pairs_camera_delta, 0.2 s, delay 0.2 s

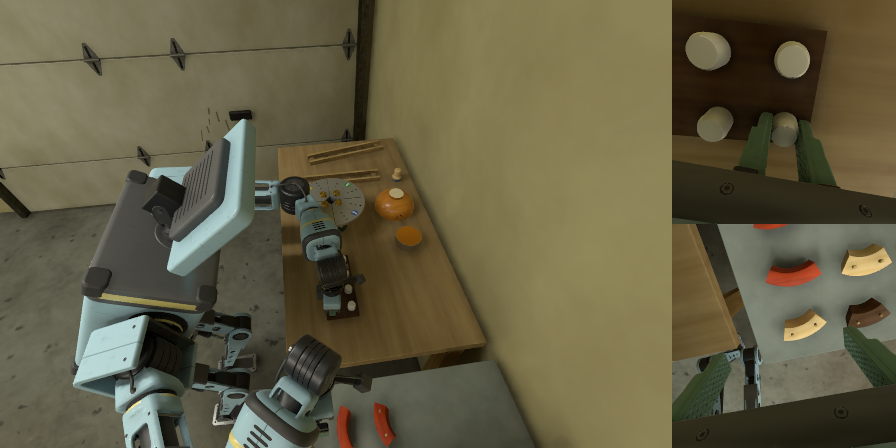R -34 362 676, 1 67 74, 15 74 -66, 110. L -11 262 1024, 1 67 74, 1 74 -67, 23. Base. Camera 1769, 0 -67 -74

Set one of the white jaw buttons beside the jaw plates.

L: position x=-1 y=-39 z=-21 grip=-23 | base forward=+0 left=+0 turn_left=+0.0
